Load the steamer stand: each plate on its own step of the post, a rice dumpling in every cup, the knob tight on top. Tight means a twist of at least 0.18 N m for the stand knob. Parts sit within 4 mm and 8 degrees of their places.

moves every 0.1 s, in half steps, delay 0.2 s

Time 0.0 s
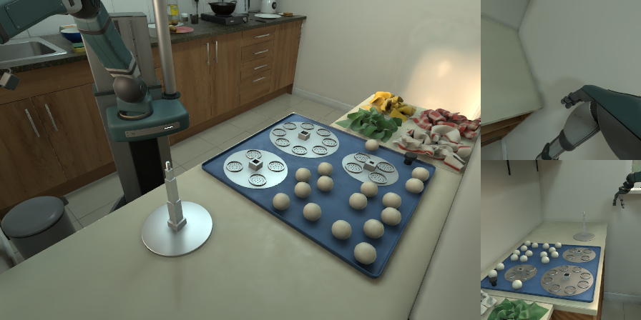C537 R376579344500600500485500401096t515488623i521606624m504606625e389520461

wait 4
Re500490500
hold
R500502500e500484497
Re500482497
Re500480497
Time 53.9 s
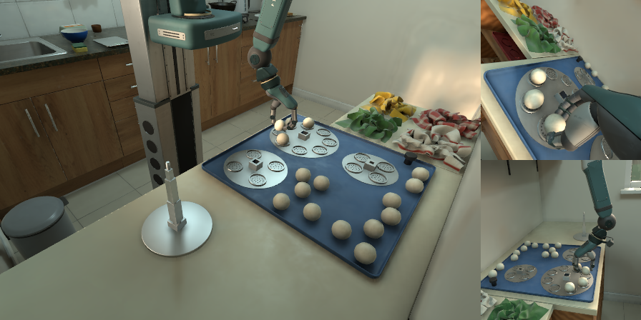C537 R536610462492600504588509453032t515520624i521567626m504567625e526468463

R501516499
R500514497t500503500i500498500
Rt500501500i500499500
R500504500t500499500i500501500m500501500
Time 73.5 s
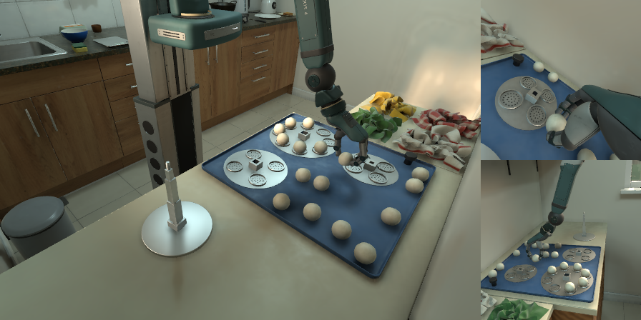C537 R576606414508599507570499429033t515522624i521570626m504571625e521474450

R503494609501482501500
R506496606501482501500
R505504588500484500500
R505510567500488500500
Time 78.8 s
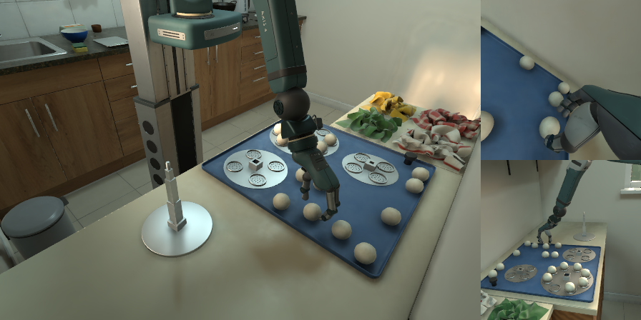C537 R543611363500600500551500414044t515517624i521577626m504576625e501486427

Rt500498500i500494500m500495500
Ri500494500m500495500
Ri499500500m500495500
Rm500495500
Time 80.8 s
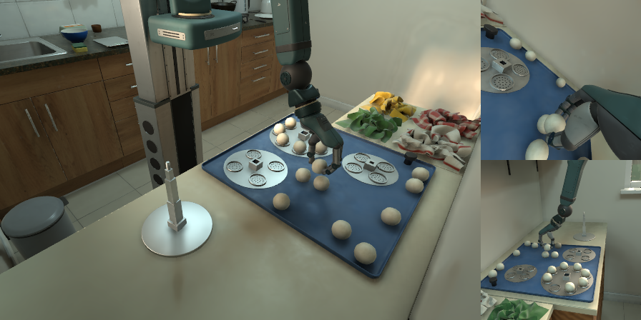C537 R554603398500600500567500426033t515519625i521568625m504566625e511468443

R538498606500478500500
R540498608503478500500t500505499i500496500m500498500
R538500609503476500500
R537498608500476500500
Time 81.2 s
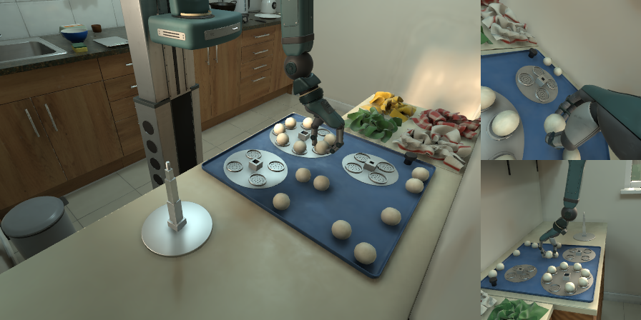C537 R562602421500600500578500438033t515519625i521567625m504566625e518465454

R537498608500476500500
R537498610501476499500
R537498610501476499500
R532508596500478500500
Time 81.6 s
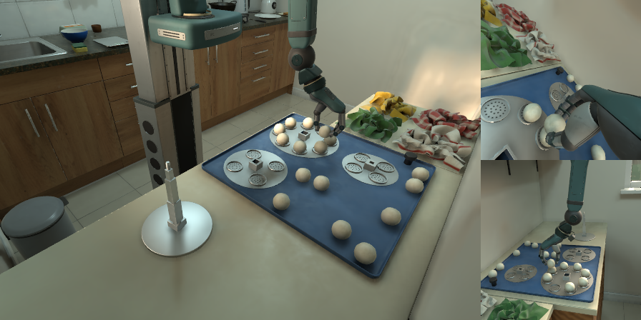C537 R570602444500600500588500453032t515520624i521567626m504566626e525464466

R524524573500482500500
R517536547500488500500
R509538524
R504528510
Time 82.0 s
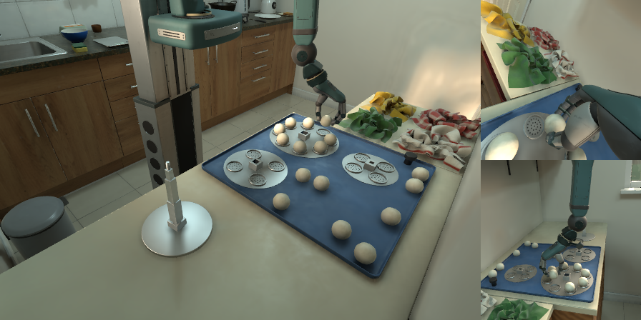C537 R575605462500600499595500467031t515520624i521567626m504566626e530467474

R501514504
hold
hold
hold
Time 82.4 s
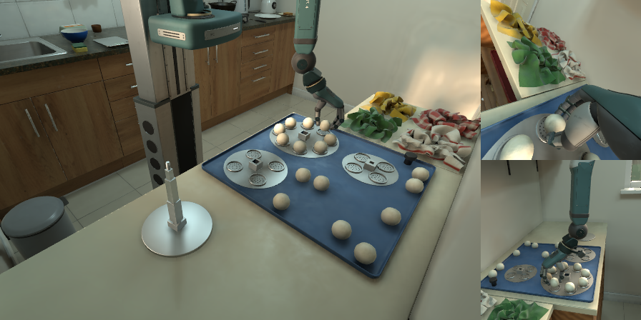C537 R576610464500600500595500469031t515520624i521567626m504566626e533471474

R500504500
R501512499
R500514497
R500514497t500503499i500498499
Rt500501500i500499500m500499500
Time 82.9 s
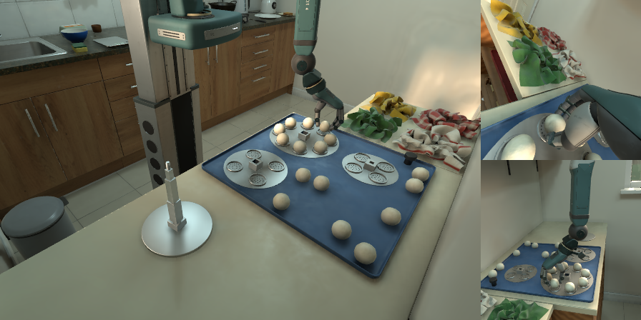C537 R576612464500600500595500469031t515520624i521567626m504566626e533473474

R500504500t500499500i500501500m500501500
Rt500497500i500503500m500504500
Rt500495500i500505500m500506500
Rt500491500i500513500m500513500
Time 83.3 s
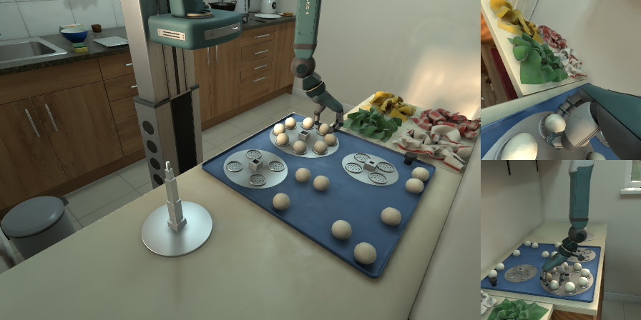C537 R576614464500600500595500469033t515519624i521567626m504566626e534474474

Rt500494500i500510500m500510500
Rt501500500
hold
R500494500
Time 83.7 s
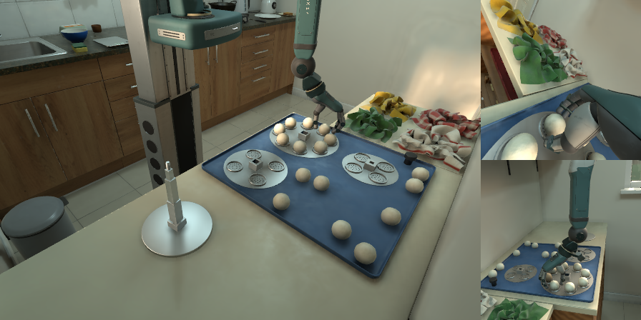C537 R576614464500600500595500469052t515512624i521578626m504578626e534474474

R500482500
R499474490500502500500t500501500
R498474472501506501500
R500478450501512501500
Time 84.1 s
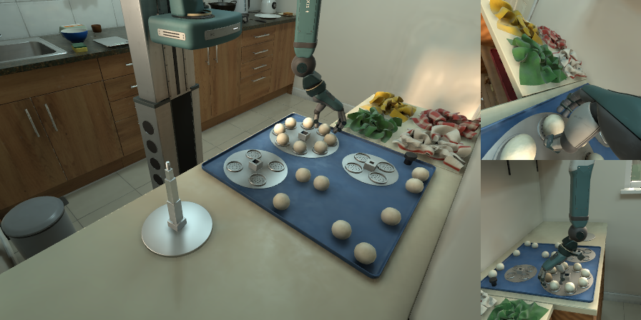C537 R576611463500600500595500468049t515514624i521579626m504579626e532471474

R500486432500514500500
R500492432500514500500
R499496449500510500500
R500498467499506499500
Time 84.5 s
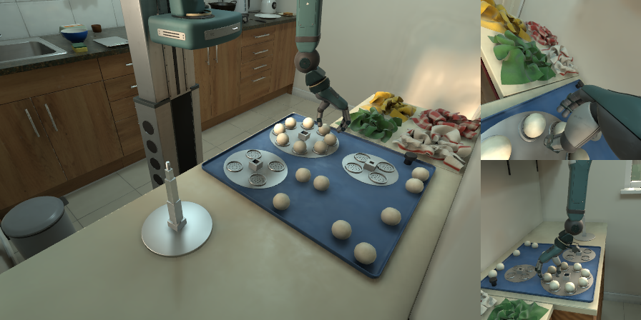C537 R576607452500600500592500460049t515515624i521579626m504579626e529469467

hold
hold
R497500497
hold
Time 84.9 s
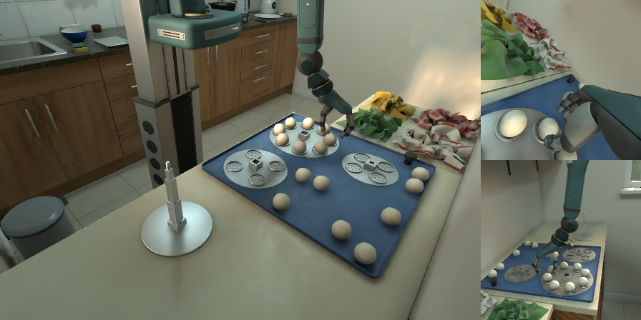C537 R577607446500600500590500456049t515515624i521579626m504579626e528469465

R500506500
R500518500
R501528499t500505500i500495499m500494499
R501532499
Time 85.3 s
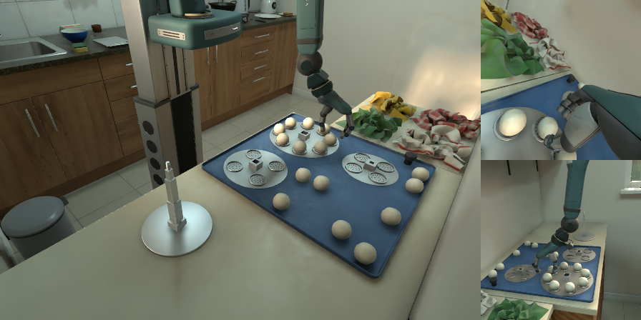C537 R576608446500600500590500456049t515515624i521579626m504579626e529471465

R499526499i500495500
Rt500504500i500496500m500495500
R500502500t500504500i500496500m500496500
R500500503i500495500m500496500
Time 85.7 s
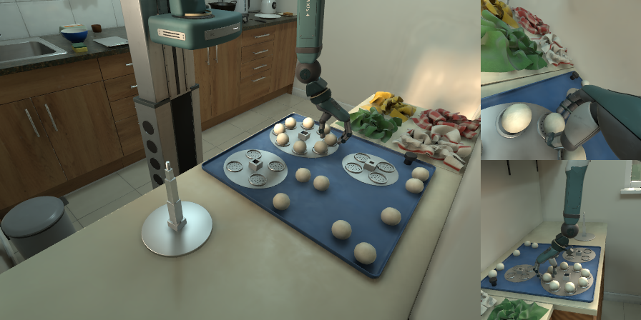C537 R576614446500600500590500456039t515519624i521574625m504573625e530475464

Rt500498500i500501500m500495500
R500500500t500498500i500501500
Rt500504500i500498500m500501500
Rt500507499i500496500m500502500
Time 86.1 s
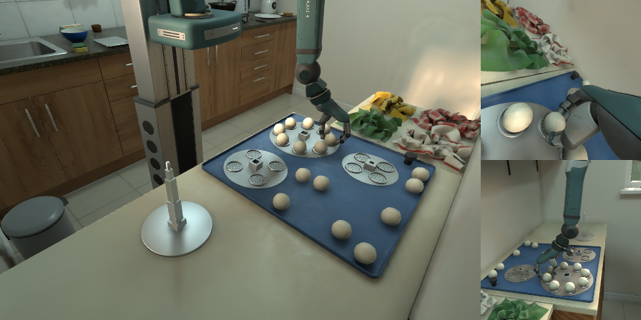C537 R576614446500600500590500457036t515519625i521572625m504568625e530475464

hold
R499500499m500498499
Ri500496499
R499500499m500498500
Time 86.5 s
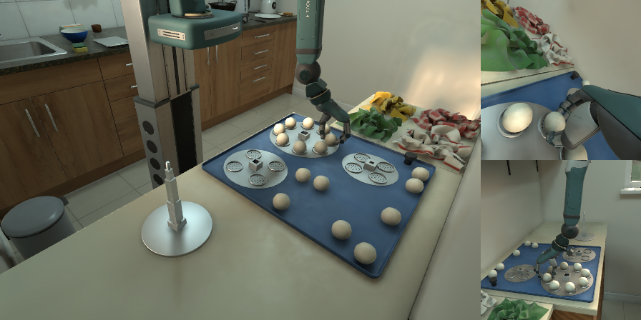C537 R576614446500600500590500456034t515522624i521572626m504570625e530475464

hold
hold
R500490500
R500478500
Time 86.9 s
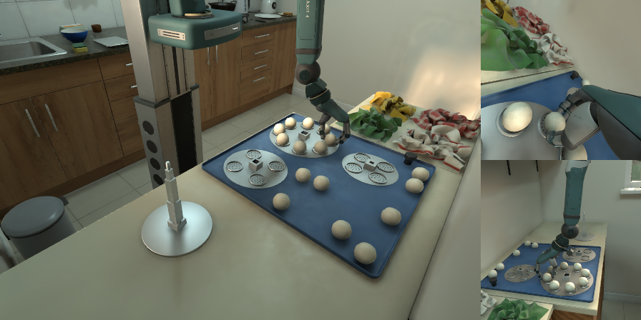C537 R576614446500600500590500456033t515522624i521571625m504569625e530475464

R501466501
R500462503
R500480503
R500502503
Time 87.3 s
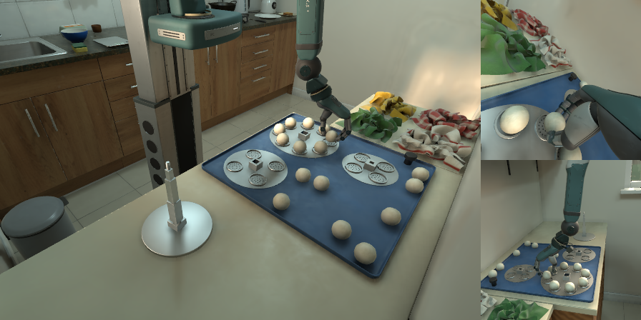C537 R576608446500600500590500456032t515522624i521570625m504568625e528470465

R501516501
R500520500
R500514500
hold
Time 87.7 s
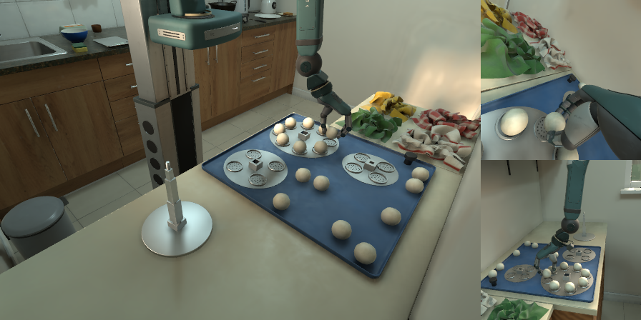C537 R576609447500600500590500457032t515522624i521570625m504568625e529472465

hold
hold
R499506501
R499512501
R500514500
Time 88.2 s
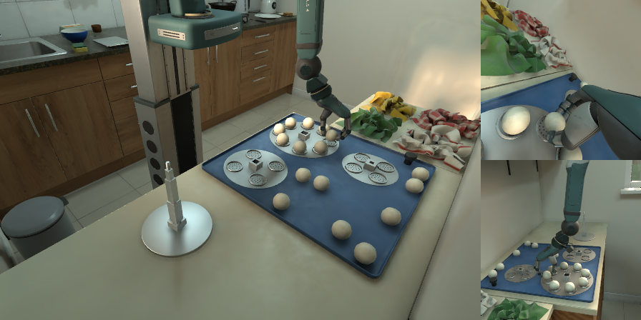C537 R576610447500600500590500457032t515522624i521570625m504568625e529473465

R500514500t500503500i500498500
R500508500t500501500i500499500
R500504500t500499500i500501500m500501500
Rt500497500i500503500m500504500
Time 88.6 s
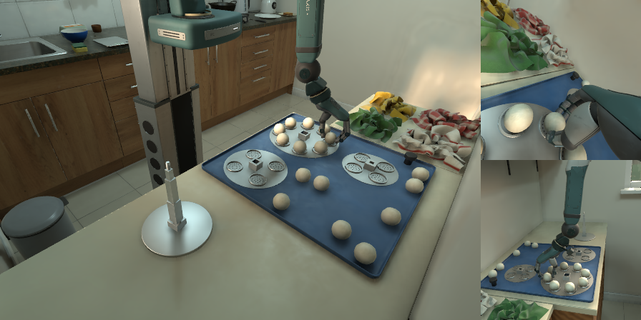C537 R576613447500600500590500457032t515522624i521570625m504568625e530475464

Rt500495500i500506500m500506500
Rt500493500i500507500m500509500
Rt500495500
hold
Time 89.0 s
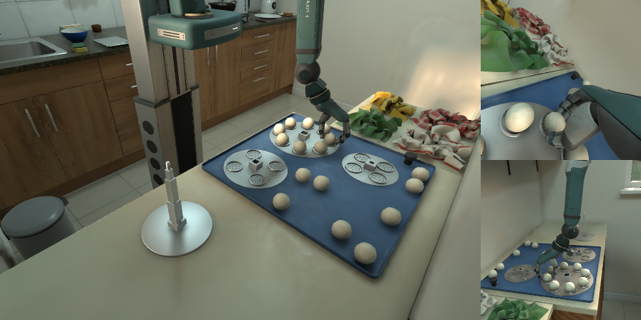C537 R576614447500600500590500457040t515519624i521575625m504573625e530475464

R500498500t500504500i500496500m500497500
R500486500t500506500i500497500m500498500
R499470501t500503500m500497500
R488458505504506499500t500503500i500498500
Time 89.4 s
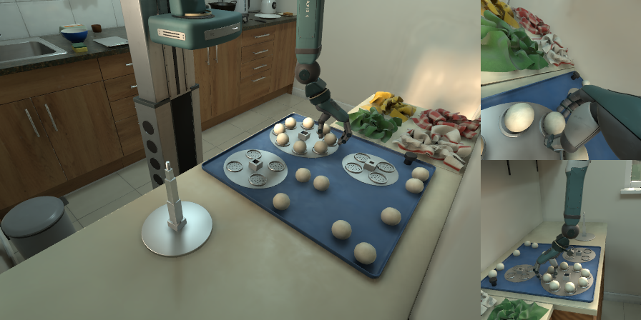C537 R576613447500600500590500457045t515517624i521577625m504576625e530474465

R473456509510514496500t500501500m500498500
R460470513513522493500t500503500i500498500
R451490515516526491500t500499500
R441504519516528491500t500499500
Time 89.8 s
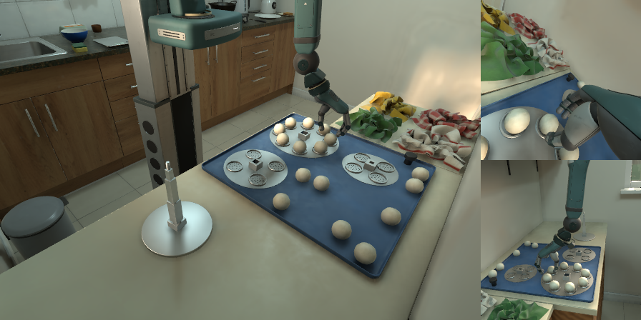C537 R572605448503600504587500450039t515520624i521574625m504574625e526466466

R433512521515526489500
R441516519509518492500i500501500
R457518515504508496500
R478512509
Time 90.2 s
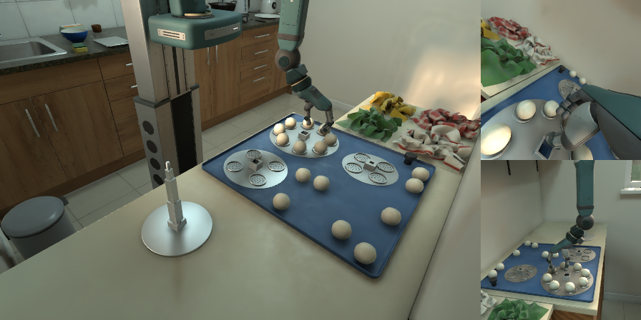C537 R560606453512598514575500434039t515520624i521573625m504574625e526467464

R491504503501500501500
R497500500
R500500500500500500500
hold
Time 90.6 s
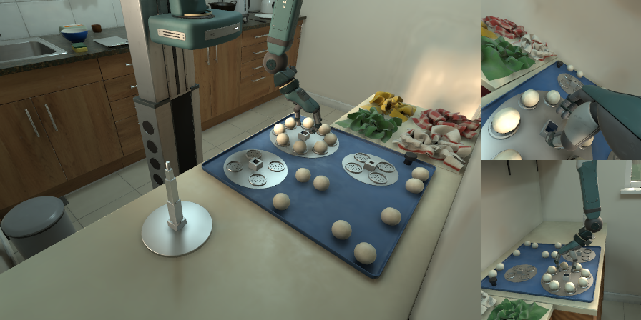C537 R555607455513598515573500432039t515520624i521574625m504574625e526468463

hold
R500506500
R500516500
R500526500
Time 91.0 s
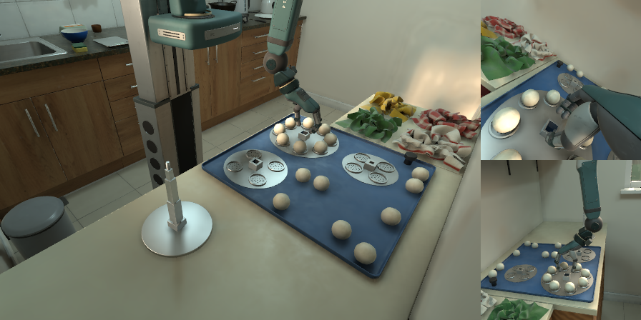C537 R555608455513598515574500432039t515520624i521574625m504574625e527469463

R501532499t500503500i500496500m500496500
R501530499t500505500i500495500m500495500
R500524500i500495500m500495500
R500514500t500504500i500495500m500495500
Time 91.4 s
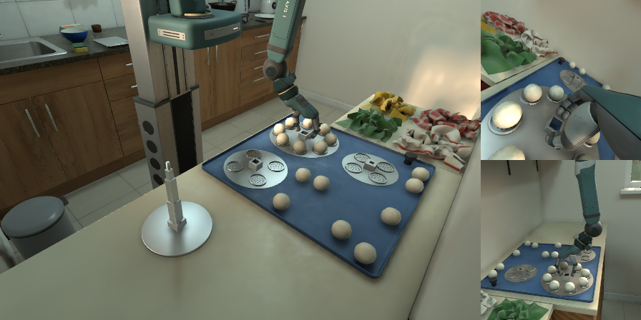C537 R556614455513598515574500432034t515522624i521571625m504571625e529475461

Rt500504500i500495500m500495500
Rt500499500i500495500
Ri500495500m501500500
Rt500508498i500496498m500498499
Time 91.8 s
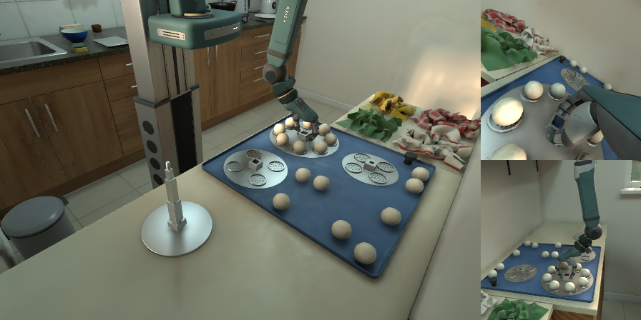C537 R556616454514598514574499432028t515523625i521566626m504566625e530477461

R497504503t501519496i499491497m500496499
Rt502527492i499486495m500493498
Ri499485495
Ri500484495m500491497
hold
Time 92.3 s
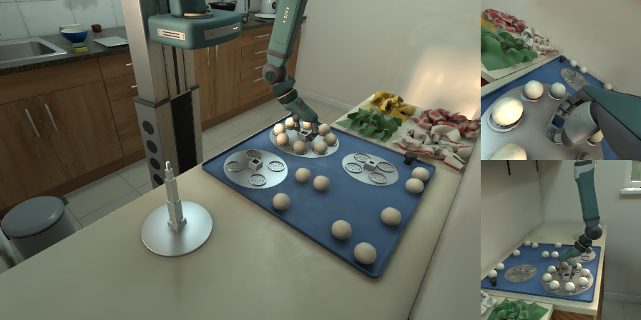C537 R556616454514598514574499432024t515526624i522565625m504566624e530477461

hold
R499500501
R499496501
R499496501504506499500
R499496501506512495500
R497496500507516490500
R499496499509518489500
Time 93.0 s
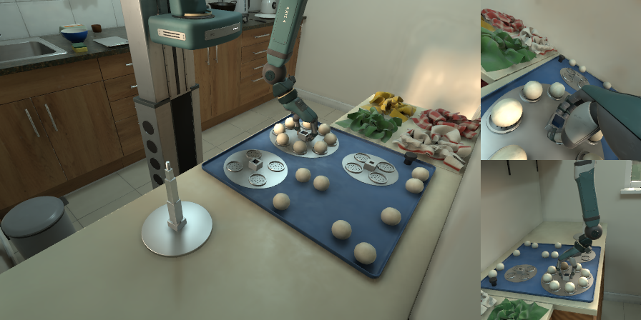C537 R555616455516597516571500429024t514526624i522565625m504566625e530477461

R497496500512518489500
R497496500510518488500t505524492i498485495
R497496500510518488500
R497496500512518486500
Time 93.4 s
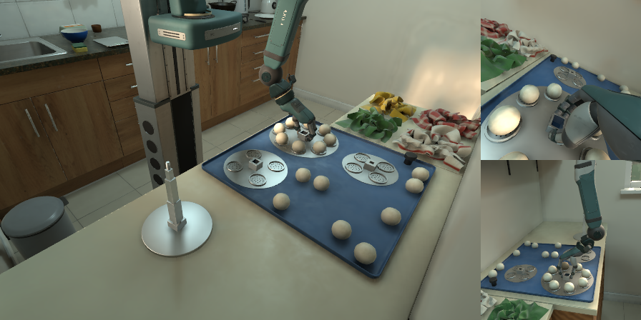C537 R555615454527594520561500421024t512526624i522564625m504567625e530479460

R494498500510518485500t508525492
R494498500510518485500
R497498500510518485500
R496498501509516483500
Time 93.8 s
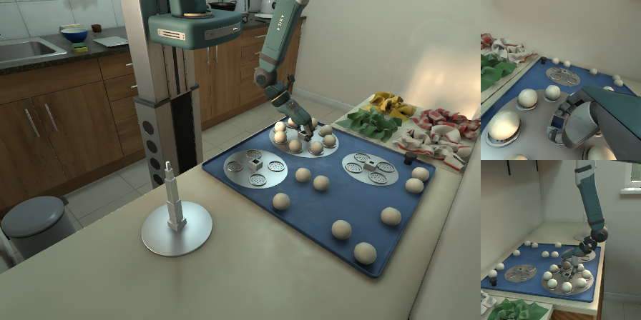C537 R555615454540589522549500413025t513526624i521564625m504566625e530483459

R496498501508512488500
R499498501506508492500
R499502501503504494500
R499504501t507522493i500487496m500493498
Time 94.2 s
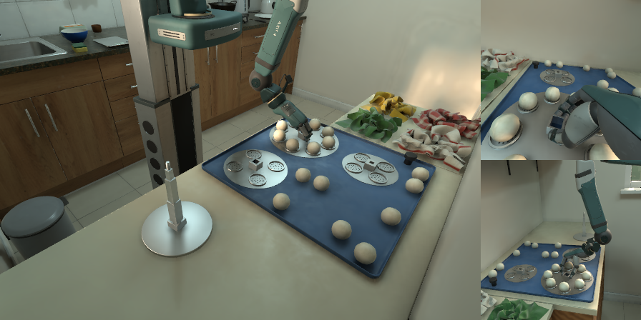C537 R555615454550584523541500409025t513526624i521564625m504566624e531486458

Rt503509498i500495499m500497500
Rt500499500i500501500m500501500
Rt500497500i499503500m500503500
Rt500496500i500505500m500505500
Rt501495500i500507500m500507501
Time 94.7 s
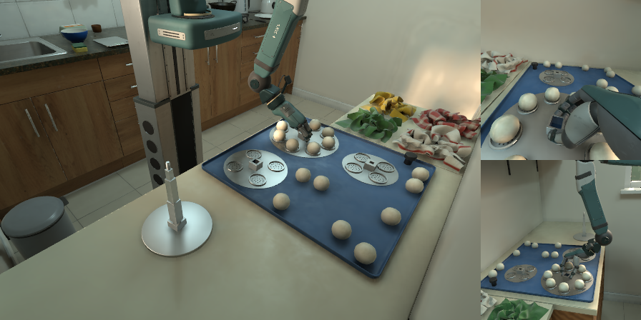C537 R555615454551583522541499409027t513524624i521566625m504567624e531487458

Rt501497500m500507501
R500502500t501499500i500503500m500507502
Rt501501500m499507502
hold
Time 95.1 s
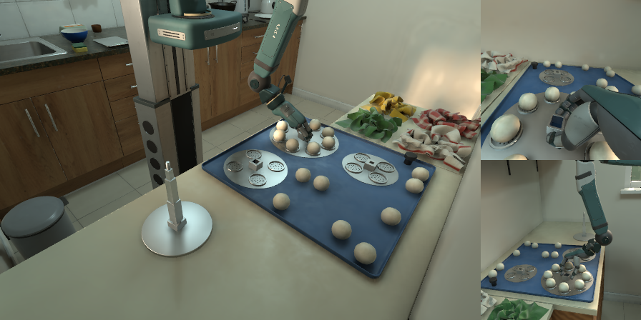C537 R555615454551583522541500409037t514520624i521572625m504572624e531487458

Rm499507502
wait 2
R503504500498496507500m499506502
R503504500497490511500t501505500i500495500m500499502
R506504500494488514500m500497501
R506504500495488513500t500505500i500495500m500496501
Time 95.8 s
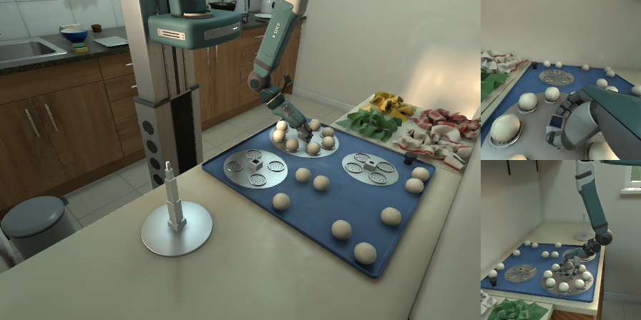C537 R555615454548585522543500410037t515521624i521573625m504574625e531486458

R503504503497492508500t500499500i500494500m500496500
Ri500495500m499496500
R501504504i500494500m499495500
Ri500500499
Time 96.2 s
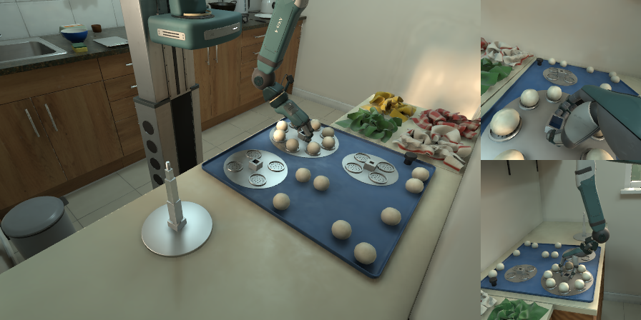C537 R555615454540589522549500413030t515523625i521566626m505570625e530483458

Rm500496501
Rm500496500
Rt500502500i500498500m500501500
Rt501511498i500492499m500498499
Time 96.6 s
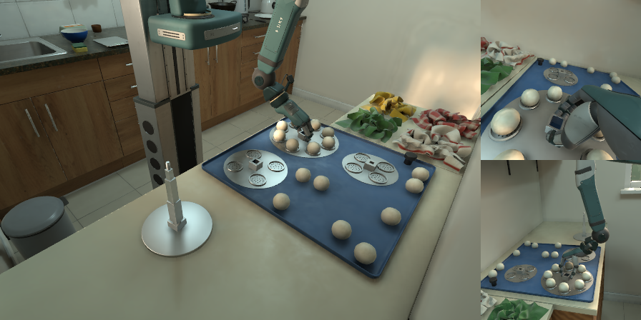C537 R555615454540589522549500413029t515523624i521566625m504566625e530483458

Rt502520495i500487497m500495498
Rt502525492i500483494m500492497
R500502503t502523493
R501496501t502523493i499483494m500491498
R500486503
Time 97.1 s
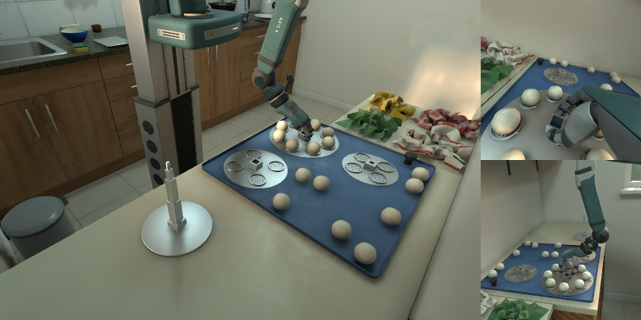C537 R555615454540589522549500413025t515526624i522565625m504566624e530483458

R500468500
R500452497
R493440490500504500500
R485436478500508500500
